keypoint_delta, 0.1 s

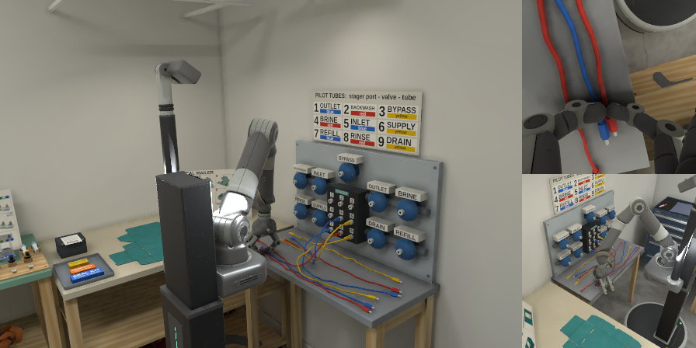R -17 803 1795, -5 100 3, -96 -4 -28, 0, tips 0 -16 156, 30 123 158, 0 7 160, -30 119 162. Base. Camera 810, -1 23 97, 100 4 0

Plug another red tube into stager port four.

R500504499498500499498499499t500512494i500491507m500480486r500493505 B500500500
